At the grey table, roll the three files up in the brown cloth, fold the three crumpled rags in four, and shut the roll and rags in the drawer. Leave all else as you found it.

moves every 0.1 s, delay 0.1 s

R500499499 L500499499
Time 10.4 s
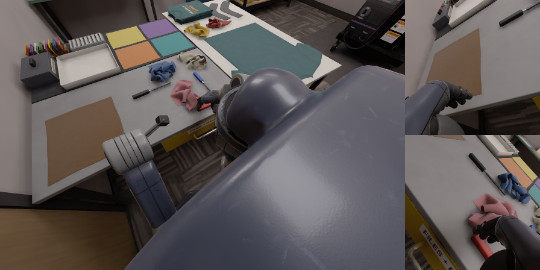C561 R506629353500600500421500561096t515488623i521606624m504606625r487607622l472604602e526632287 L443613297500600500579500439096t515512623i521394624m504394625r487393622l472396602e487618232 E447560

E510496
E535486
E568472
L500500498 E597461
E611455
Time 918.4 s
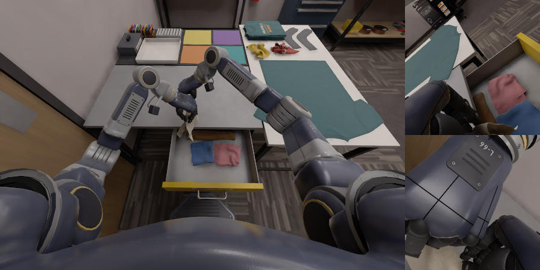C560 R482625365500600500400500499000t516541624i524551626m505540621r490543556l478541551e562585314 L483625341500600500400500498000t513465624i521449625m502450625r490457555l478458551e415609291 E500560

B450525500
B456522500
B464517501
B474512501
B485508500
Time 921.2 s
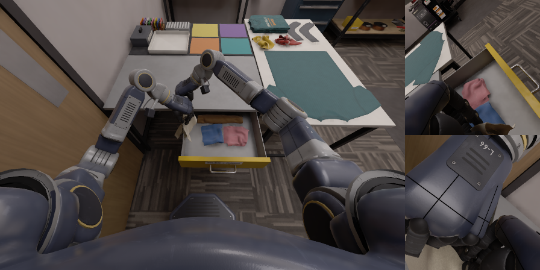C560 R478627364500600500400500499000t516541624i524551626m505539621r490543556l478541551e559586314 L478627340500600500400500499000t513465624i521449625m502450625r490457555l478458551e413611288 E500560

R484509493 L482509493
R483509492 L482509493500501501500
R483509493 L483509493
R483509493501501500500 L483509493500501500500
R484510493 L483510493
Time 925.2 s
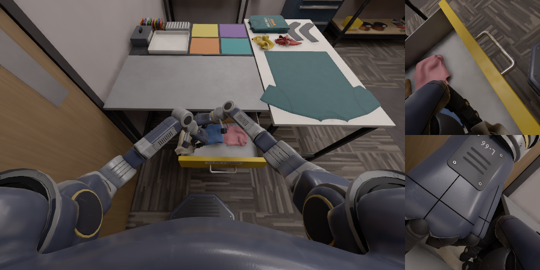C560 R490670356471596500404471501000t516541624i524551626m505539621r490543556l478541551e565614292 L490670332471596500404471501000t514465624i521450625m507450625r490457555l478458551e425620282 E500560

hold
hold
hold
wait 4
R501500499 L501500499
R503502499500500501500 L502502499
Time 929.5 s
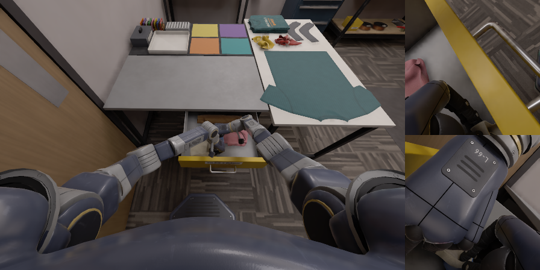C560 R514694355464593500407464501000t516541624i524551626m505540621r490543556l478541551e558610298 L513696332464593500407464501000t514465624i521450625m507450625r490457555l478458551e447617292 E500560

hold
hold
hold
R500498499t502521490i496487494m500499498r500499501l500500501 Lt503476490i499511495m498510494r499501501l500500501
R501498499t501507496i499499499m501510502r500498503l500500503 L501499500t502489496i501500499m499499498r500502504
R502498498t499490500i500511500m501521505r500499505l501498507 L502499500t501504500i502489500m501487500r500502507l501502504
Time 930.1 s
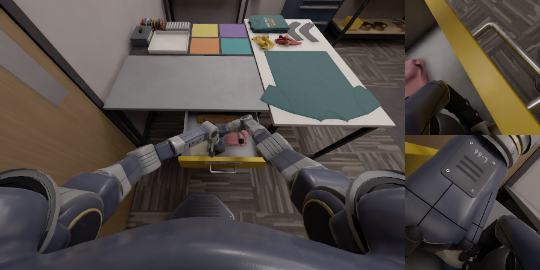C560 R514694356464593500407464501000t516543623i526551626m505541621r490543557l478541551e559611298 L513696332464593500407464501000t514464624i522449625m505449625r490457556l478458551e447617292 E500560

R503498498t499483502i498515500m501524505r500499505l500498504 L502499499t501510500i501485501m502484500r500502508l501503507
R503498498500500499500t498479502i498516499m501518503l500499502 L503499498500500499500t500513501i501484500m501486501l501502506
R503498499t500490501i498509499m500509500r500500502l500500502 L503499499t500508501i500492500m500493501r500501503
R503498498t500497500i499502500m500504500r500500502 L502499499t500502500m500498500r500500502l500500502
R502498498t500501500r500500502 L502499499r500500501
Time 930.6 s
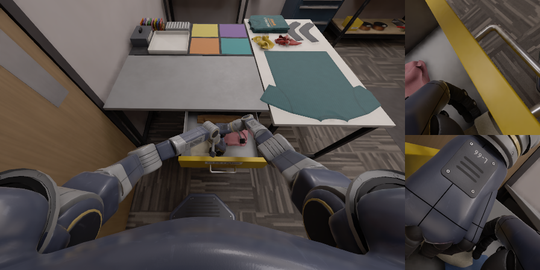C560 R515694356465594500406465501028t515525624i523569625m506567625r490541563l478539557e560611297 L515696332465594500406465501029t515475625i524432626m506431626r490460565l479461559e448617293 E500560

R502499498r500500502l501500501 L503499499m500501500
R502498498 L503499499500500499500
R502497499500500499500r500499501l500500501 L502499499
R503498498r500499501 L502498499
R503496498501500499500 L502495500501500499500
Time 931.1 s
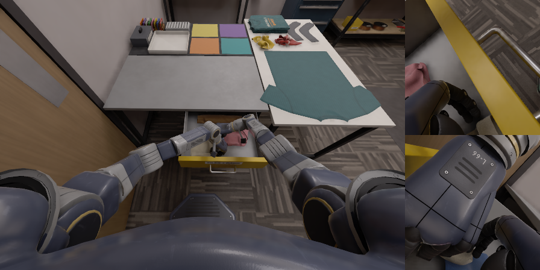C560 R517693355465594500406465501027t515526624i523568626m506568625r490541565l479539559e561611297 L517696331465594500406465501027t515474624i523432626m506432626r490460566l478461560e449616293 E500560

R502492498501500498500 L502493499501500498500
R502489499500500497500e515503493 L501491499500500497500
R502489499500500497500 L500489499500500497500
R502488499500500497500 L500489499500500497500
R502487498500500497500 L500488499500500497500e493499501
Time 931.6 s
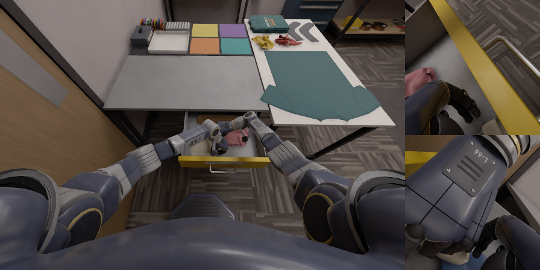C560 R519689355470595501405470501027t515526624i523568626m506568625r490540566l478539559e568613292 L518691332470595501405470501027t515474624i523432626m506432626r490460566l478461560e447617292 E500560

R502484498500501497500 L500484499500499496500e491499501
R503481499499502496500 L498481500500498496500
R504478499499502496500 L497479499500498496500
R504476499500502496500 L496477500501498495500
R504475499500502496500 L496476500500498495500
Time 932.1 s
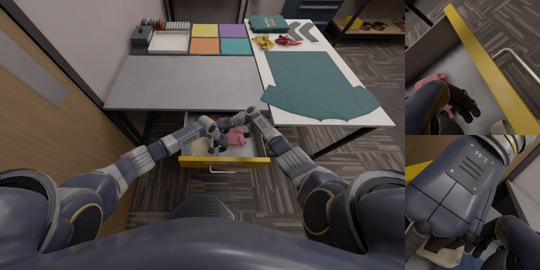C560 R521679355476597501403476504027t515526624i523568626m506568625r490540566l478539559e575615287 L518682332477597501403477499027t515474624i523432626m506432626r490460566l478461560e441618291 E500560

R505475499499502496500 L496476499500498495500
R505476499499502496500e513495499 L496476499500498495500
R504476498499502496500e512494499 L496476500500497495500
R506476498499504497500e510496497 L494477499500496496500
R508478496500505497500e510498494 L491478499501495496500
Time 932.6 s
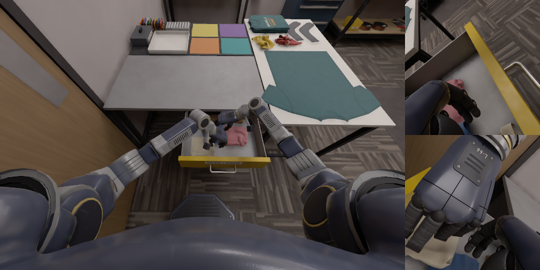C560 R524666355484599500402484509027t515526624i523568626m506568625r490540566l478539559e582613284 L516668332487599500401487493027t515474624i523432626m506432626r490460566l478461560e435620288 E500560

R512481492500507497500e512501488 L485481498501493497500
R515483489499510497500 L479482497500490498500
R517485487499511497500 L477483496500489498500
R518485486499511498500 L476484495501489498500
R518485487499512498500 L476484495501488498500
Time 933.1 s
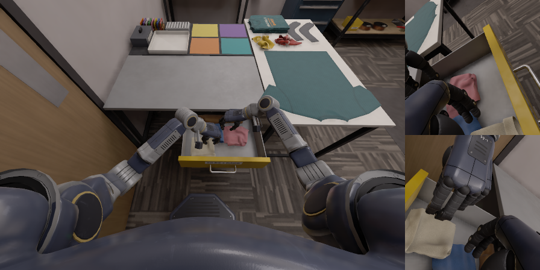C560 R532656350490599502404490526027t515526624i523568626m506568625r490540566l478539559e588615275 L506658331493600500403493477027t515474624i523432626m506432626r490460566l478461560e429623279 E500560

R518486487498512497500 L476484496500488499500
R518486487498511497500 L476484497500489499500
R519485487499511497500 L476484496500489498500
R519485487499512497500 L476484496500488498500e499505481
R518485487499512497500 L476484496501488499500
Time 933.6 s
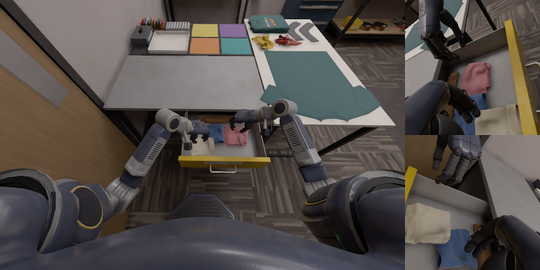C560 R543648343495600501412495547027t515526624i523568626m506568625r490540566l478539559e591618263 L493649329497600499411497455027t515474624i523432626m506432626r490460566l478461560e428628265 E500560

R518485487499511497500e504500485 L476484496501489499500
R517486487499511498500e504500486 L476485496500489499500
R514489490499509498500 L481488496500491499500
R510492493499506498500 L487491497500493499500
R505495496 L493495499
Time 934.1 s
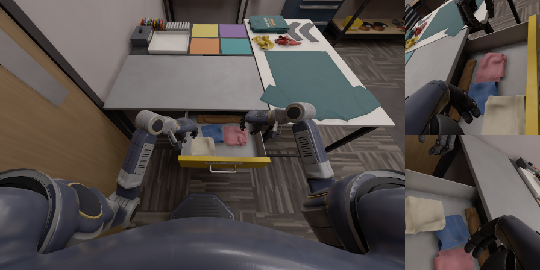C560 R552641337499600501423499564027t515526624i523568626m506568625r490540566l478539559e592619254 L481641328500600500421500438027t515474624i523432626m506432626r490460566l478461560e430631256 E500560

R501498498500501500500
hold
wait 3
L499499499
R499500500
hold
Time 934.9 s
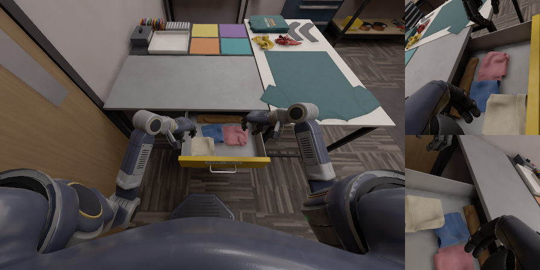C560 R553640337500600500424499565027t515526624i523568626m506568625r490540566l478539559e592619253 L480641328500600500422500437027t515474624i523432626m506432626r490460566l478461560e431631255 E500560

hold
R500500499
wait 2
Le494498502
Le489497503
Le489497503
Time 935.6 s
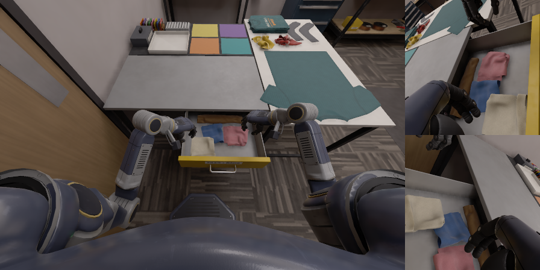C560 R553641337500600500424499565027t515526624i523568626m506568625r490540566l478539559e592619253 L480641328500600500422500437027t515474624i523432626m506432626r490460566l478461560e430631256 E500560

R499499499e488508503
Re475515504
Re471515505
Re472512506
Re474510506
